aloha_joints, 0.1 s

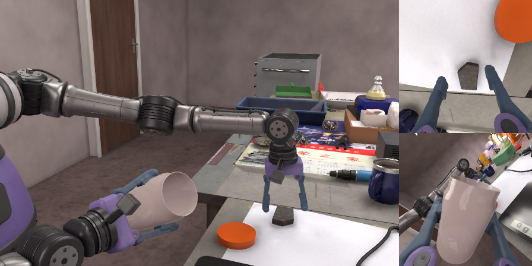R joints 56 29 -74 105 -124 6 -115, 494 88 930, 34 94 0, 47 -17 -86, 85. L joints 75 26 -58 34 58 -88 -72, 685 401 805, 9 6 -99, -97 -24 -10, 78. Torso joints 135. Camera 774 -462 1240, -33 90 -28, 94 34 0
[1.316, 0.459, -1.008, 0.600, 1.012, -1.539, -1.263, 0.78, 0.977, 0.509, -1.293, 1.836, -2.165, 0.096, -2.007, 0.85, 0.135]

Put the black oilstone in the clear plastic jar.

[1.335, 0.438, -1.031, 0.557, 1.017, -1.559, -1.530, 0.78, 0.976, 0.508, -1.292, 1.837, -2.166, 0.098, -2.007, 0.76, 0.135]
